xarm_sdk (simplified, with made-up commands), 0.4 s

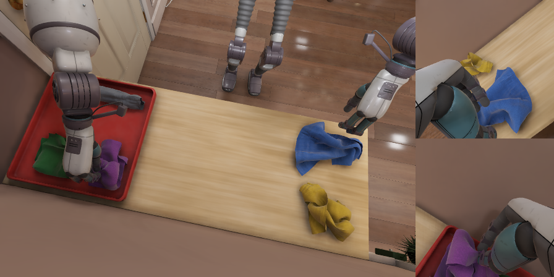R 918 -497 86, 17 -6 -98, 98 -7 17, 0, tips 21 52 153, 29 69 154, 3 61 154. L 645 234 118, 0 0 -100, -99 17 0, 38, tips 21 -29 153, 30 -87 154, 6 -87 155. Base. Camera 980 -177 765, -29 -1 -96, -14 99 3
right.set_servo_cartesian([918.4, -496.6, 85.7, 170.0, 2.8, 85.3])
right.set_gripper_position(0)
right.move_thumb(21.0, 51.8, 153.1)
right.move_index(29.1, 69.4, 154.1)
right.move_middle(3.5, 60.8, 153.9)
left.set_servo_cartesian([644.9, 234.0, 117.6, 179.8, 0.2, -99.9])
left.set_gripper_position(270)
left.move_thumb(21.1, -29.0, 153.3)
left.move_index(29.7, -87.1, 154.4)
left.move_middle(5.6, -87.2, 154.6)
base.move(0.0, 0.0, 0.0)

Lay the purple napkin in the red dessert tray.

right.set_servo_cartesian([895.1, -495.3, 72.9, 172.0, 3.1, 85.3])
right.move_thumb(26.1, 85.8, 137.0)
right.move_index(28.9, 47.7, 144.2)
right.move_middle(6.6, 49.9, 147.8)
left.set_servo_cartesian([644.9, 233.9, 117.6, 179.8, 0.3, -99.9])
left.set_gripper_position(271)
left.move_thumb(20.9, -28.6, 153.3)
left.move_index(29.7, -86.5, 155.1)
left.move_middle(5.7, -86.9, 154.6)
